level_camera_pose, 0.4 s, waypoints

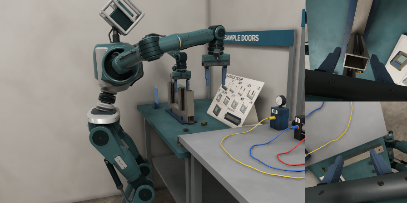R 262 214 1249, 0 100 0, -100 0 -7, 59. L 173 356 1845, 0 100 0, 97 0 25, 66. Base. Camera 546, -1 22 97, 100 4 0
R566553562500600500400500493059 L543589711500600500597500525066 B500500500

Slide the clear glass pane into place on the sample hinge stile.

L544578715500600500597500525066
